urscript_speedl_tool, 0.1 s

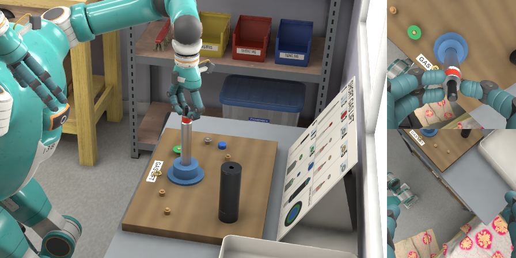R -289 600 1114, 40 90 17, 62 -13 -77, 126, tips 0 -75 146, 12 74 147, -12 74 147. L 1 829 1422, 1 100 -1, 57 -2 -82, 15, tips 0 18 129, 12 -14 130, -12 -15 130. Base. Camera 1040, 1 52 85, 100 -2 0

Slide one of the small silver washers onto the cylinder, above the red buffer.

speedl(in_tool([0.000, 0.000, 0.000, 0.00, 0.00, 0.00]), a=5) # right
rq_move(0) # right
set_thumb([0.000, 0.000, 0.000]) # right
set_index([0.000, 0.000, 0.000]) # right
set_middle([0.000, 0.000, 0.000]) # right
speedl(in_tool([0.001, 0.000, -0.004, 0.00, 0.00, 0.00]), a=5) # left
rq_move(230) # left
set_thumb([0.000, 0.007, 0.010]) # left
set_index([0.000, 0.000, 0.000]) # left
set_middle([0.000, -0.009, 0.013]) # left
set_base([0.000, 0.000, 0.00])
